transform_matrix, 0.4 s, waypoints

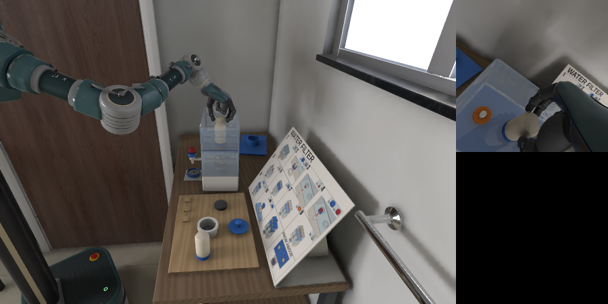R 669 -295 267, 0 0 -100, 78 -62 0, 39, tips 15 19 125, 24 73 125, 6 74 125, -10 41 56, -22 41 51. Base. Camera 138 -1043 628, 53 70 -49, 80 -60 0
matrix: 0.622 0.783 -0.004 0.669 0.783 -0.622 -0.002 -0.295 -0.004 -0.002 -1.000 0.267; gripper: 0.039; thumb: 0.015 0.019 0.125; index: 0.024 0.073 0.125; middle: 0.006 0.074 0.125; ring: -0.010 0.041 0.056; little: -0.022 0.041 0.051
base: 0.000 0.000 0.000

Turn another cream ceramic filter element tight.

matrix: -0.117 0.993 -0.005 0.668 0.993 0.117 -0.002 -0.294 -0.001 -0.006 -1.000 0.267; gripper: 0.043; thumb: 0.014 0.018 0.125; index: 0.024 0.076 0.125; middle: 0.006 0.075 0.125; ring: -0.010 0.040 0.062; little: -0.021 0.039 0.055
